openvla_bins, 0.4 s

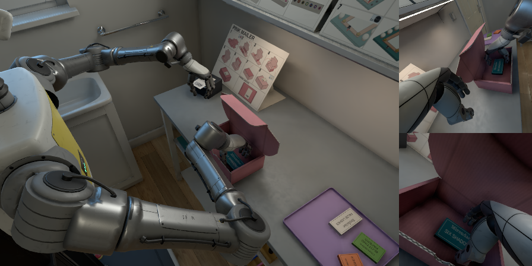R 136 93 1014, 9 69 72, 86 -42 30, 69, tips 11 6 134, 25 92 136, 7 92 136, -11 92 132. L 4 -168 1093, 4 76 65, -97 -14 22, 32, tips 15 -26 134, 25 -75 135, 7 -75 136, -11 -75 131. Base. Camera 1637, -7 -70 -71

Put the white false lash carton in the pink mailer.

139 111 71 128 128 128 145 129 133 128 128 126 128 128 124 128 128 125 128 128 128 128 128 128 128 80 128 128 128 128 128 128 128 128 128 128 128 128 128 128 128
